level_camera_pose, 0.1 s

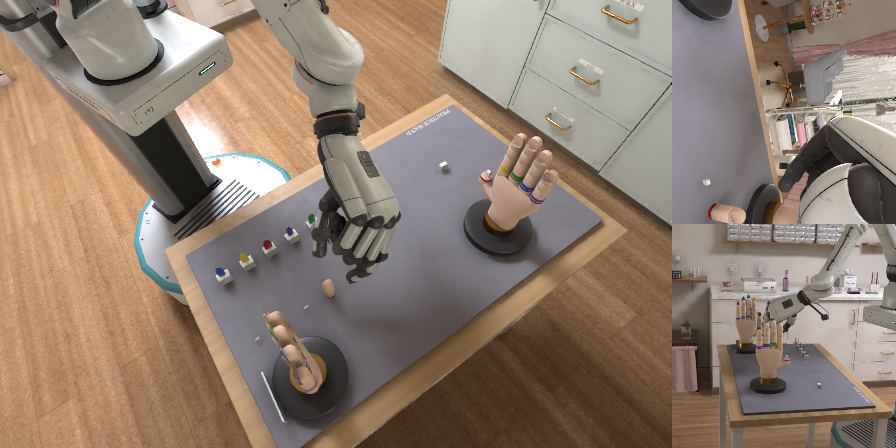R -41 528 257, -44 76 -48, 76 3 -65, 28, tips 22 32 177, 22 101 178, 9 62 105, -14 57 93, -30 55 85. Base. Camera 1373, -7 85 52, 100 8 0
R490632314456576452576503435028t500500500i500500500m500500500r500500500l500500500 B500500500

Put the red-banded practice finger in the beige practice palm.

R486638313453574452570499429028t500501500i500499500r500500499l500500499
